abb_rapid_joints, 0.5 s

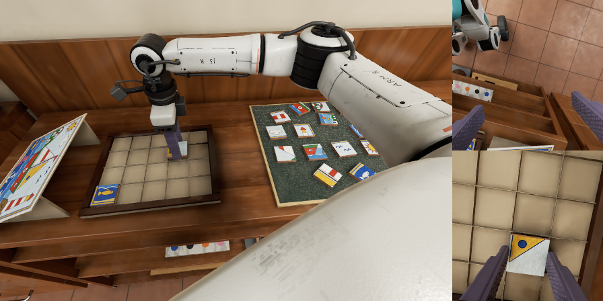R joints 88 22 -91 79 -91 87 -11, 527 -99 44, 0 1 -100, 92 -39 0, 55. L joints 167 77 -127 121 -56 115 -134, 280 359 284, 0 0 -100, 0 100 0, 128. Torso joints 360. Base. Head -30 50. Camera 137 -38 465, 56 -32 -77, -50 -87 0
T_ROB_R: MoveAbsJ [88.2,22.2,-91.2,78.6,-91.1,87.5,-10.6], vmax, fine, tool0;
T_ROB_R: g_MoveTo 55.0;
T_ROB_L: MoveAbsJ [166.9,77.0,-127.1,120.5,-56.2,114.9,-134.1], vmax, fine, tool0;
T_ROB_L: g_MoveTo 128.0;
Set_torso [360.4];
Set_base [0.0,0.0,0.0];
Set_head [-29.9,49.9];

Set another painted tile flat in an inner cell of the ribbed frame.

T_ROB_R: MoveAbsJ [87.1,22.2,-91.7,78.5,-91.9,86.3,-10.2], vmax, fine, tool0;
T_ROB_R: g_MoveTo 70.5;
Set_base [0.0,-0.1,0.0];
Set_head [-29.7,49.8];
